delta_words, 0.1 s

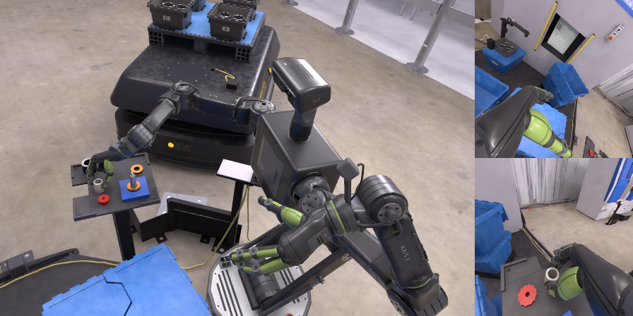R -375 880 801, -18 87 -45, -93 0 38, 24, tips 15 27 124, 24 66 125, 7 67 125, -10 40 64, -21 39 58. L 75 500 370, -76 43 48, 39 -28 87, 96, tips 15 12 123, 21 -106 124, 4 -106 125, -13 -107 122, -28 -104 102. Base. Camera 1840, 7 67 74, 99 -10 0

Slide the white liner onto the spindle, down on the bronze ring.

R right 2 up 21 away 1 tipaway 0 close 15t501509498i499496499m500494498r500500497l500500498 L right 0 tipaway 0 B500500500
